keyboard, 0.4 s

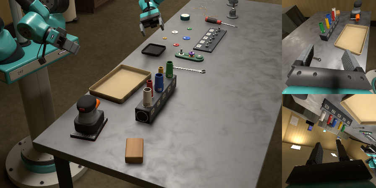R -268 627 1303, 88 43 -20, -7 54 84, 40. L 39 693 1639, 7 33 -94, -94 34 6, 82. Camera 872, -1 54 84, 100 2 0

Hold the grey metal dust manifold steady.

R> d75 f14 w18 k18 q19 j8 L> d52 f42 s74 e9 j8
